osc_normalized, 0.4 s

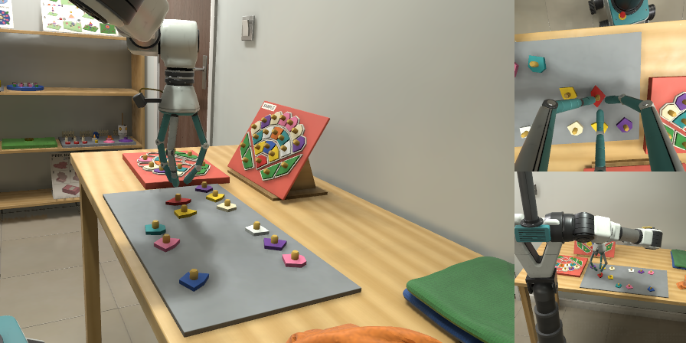R 416 -286 841, 0 0 -100, 72 69 0, 22, tips 0 -18 199, 15 8 199, -15 9 200. Base. Camera -68 -1098 1125, 63 73 -26, 76 -64 6

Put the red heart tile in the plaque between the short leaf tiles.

[-0.005, -0.007, -0.044, 0.004, 0.002, 0.001, 0.74, 0.000, 0.000, 0.000, 0.000, 0.000, 0.000, 0.000, 0.000, 0.000, 0.000, 0.000, 0.000]
